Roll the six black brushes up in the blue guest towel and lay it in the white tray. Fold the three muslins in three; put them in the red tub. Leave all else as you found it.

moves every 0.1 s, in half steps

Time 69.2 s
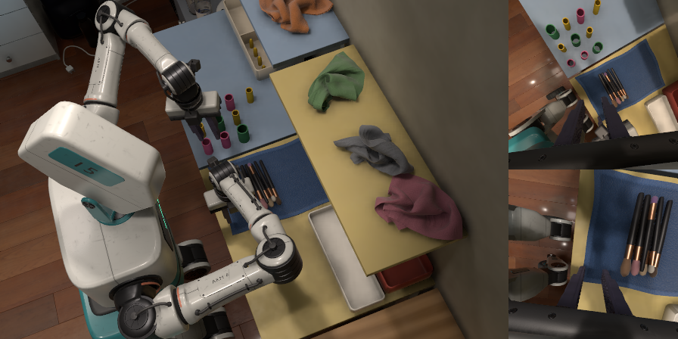C562 R450869409500600501594500534034e484778346 L438817445510599502599490501034e384760501

L491592511496478507500
L494596510498480506500
L494596510499482504500
L495596509499484504500
L496596507499484504500
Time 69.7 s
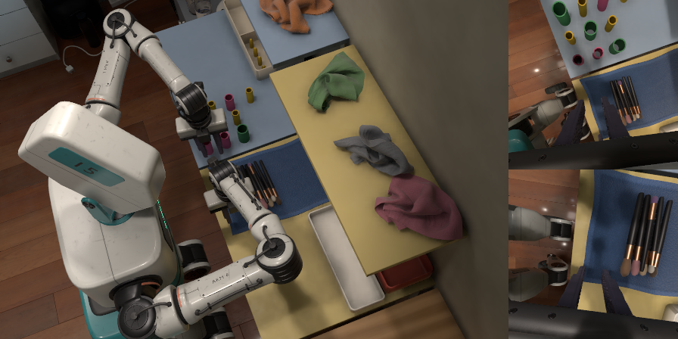C562 R450869409500600501594500534034e484778346 L436844448504600501598496519034e384771504

L498596506499482504500
L499596504499482504500
L500596503497484503500e516532500
R500502500 L499590502497486503500
R500514500 L499566502499492502500
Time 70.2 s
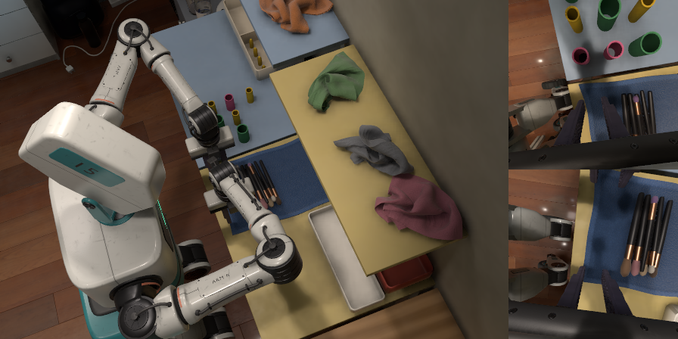C562 R450870409500600501594500534034e484779346 L436869449500600500594500533034e389781505

R500528500 L500544500
R500534500 L503534500
R500532500 L500530500
R500522500 L500520500
R500512500 L500510500
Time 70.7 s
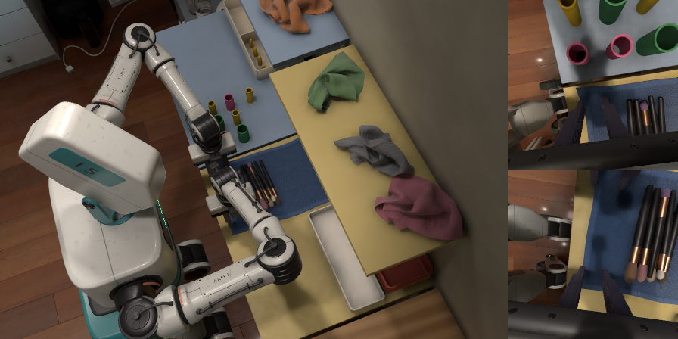C562 R450877409500600500594500534034e484783347 L436877449500600500594500533034e391785504

R500506500 L500506500
R500506500 L500506500
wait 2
R503506500500500500495 L502504501500500500494
hold
R504504501499500502494 L504504501
